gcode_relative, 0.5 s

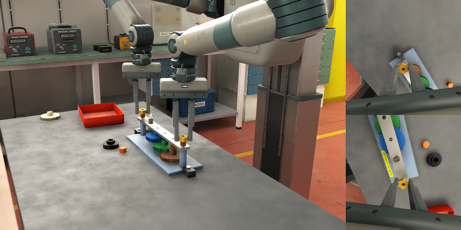R 475 -91 905, 0 0 -100, 91 -41 0, 27. L 475 203 906, 0 1 -100, 91 -41 0, 27. Base. Camera 958 1064 1286, -44 -84 -30, -89 46 0

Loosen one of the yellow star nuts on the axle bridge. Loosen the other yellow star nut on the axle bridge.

T1 G91 G1 X0.0 Y0.0 Z0.3 A0.0 B0.0 C0.0 S42.1
T2 G91 G1 X0.0 Y0.0 Z0.0 A0.0 B0.0 C0.2 S42.1
